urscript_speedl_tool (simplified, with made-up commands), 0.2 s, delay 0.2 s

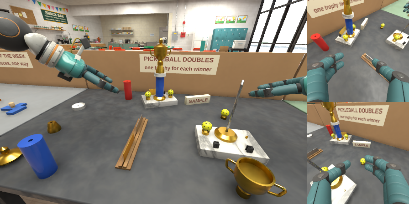R 313 134 340, -39 48 78, 90 1 44, 33, tips 0 -26 144, 12 24 146, -12 24 146. L -143 132 392, 64 63 43, 55 0 -83, 67, tips 0 43 145, 12 -42 147, -12 -41 147. Base. Head 9 26. Camera 1048, 0 44 90, 100 0 0

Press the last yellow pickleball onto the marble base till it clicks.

right: speedl(in_tool([-0.100, 0.034, 0.159, -0.05, -0.09, -0.02]), a=5)
right: rq_move(172)
right: set_thumb([0.000, 0.000, 0.000])
right: set_index([0.000, 0.000, 0.000])
right: set_middle([0.000, 0.000, 0.000])
left: speedl(in_tool([0.000, 0.000, 0.000, 0.00, 0.00, 0.00]), a=5)
left: rq_move(118)
left: set_thumb([0.000, 0.000, 0.000])
left: set_index([0.000, 0.000, 0.000])
left: set_middle([0.000, 0.000, 0.000])
set_base([0.000, 0.000, 0.00])
set_head([0.00, 0.00])
